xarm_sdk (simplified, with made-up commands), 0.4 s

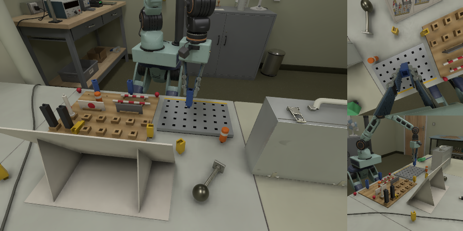R 468 315 185, 1 -1 -100, -1 -100 1, 23. Base. Camera 1054 395 533, -76 -18 -63, -26 97 3
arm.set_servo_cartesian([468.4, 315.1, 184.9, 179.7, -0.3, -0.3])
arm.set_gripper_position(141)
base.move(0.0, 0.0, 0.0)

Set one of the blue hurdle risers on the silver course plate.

arm.set_servo_cartesian([465.1, 432.9, 172.9, 179.8, -0.6, 5.8])
arm.set_gripper_position(74)
